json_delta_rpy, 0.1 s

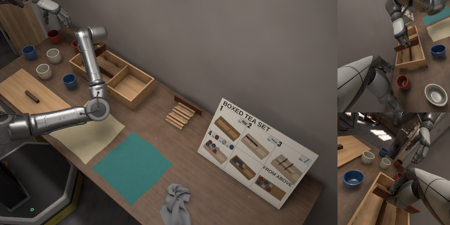R 622 -37 144, 1 2 -100, -8 100 2, 1, tips 17 39 134, 26 56 135, 7 58 135, -11 47 60. L 599 221 203, 0 0 -100, -64 77 0, 104, tips 9 10 133, 25 -112 135, 6 -113 135, -11 -113 131. Base. Camera 181 -1182 1300, 36 43 -83, 75 -66 -2

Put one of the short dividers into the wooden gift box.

{"right": {"position": {"x": -1.5, "y": 6.0, "z": -1.6}, "rotation": {"roll": -0.1, "pitch": 0.0, "yaw": 0.6}, "grip": 0.00}, "left": {"position": {"x": 0.0, "y": 0.3, "z": -0.1}}}
